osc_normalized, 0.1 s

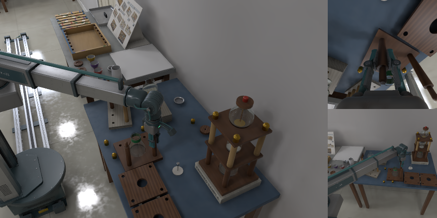R 621 -612 109, 0 1 -100, -87 -50 0, 21. Camera 297 -1339 1011, 34 66 -67, 89 -46 -1

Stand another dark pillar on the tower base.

[0.000, 0.000, -0.003, 0.008, 0.011, 0.000, 0.13]
